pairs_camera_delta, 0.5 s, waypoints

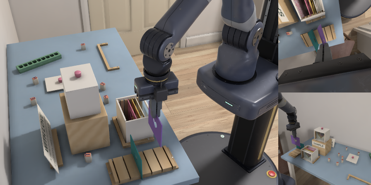R 47 58 985, 1 78 62, 95 -19 23, 2. Camera 862, -1 -78 -62

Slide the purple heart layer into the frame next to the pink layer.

position x=-84 y=-84 z=+98 rotation rx=+0.1 ry=+0.0 rz=+0.0 grip=-2
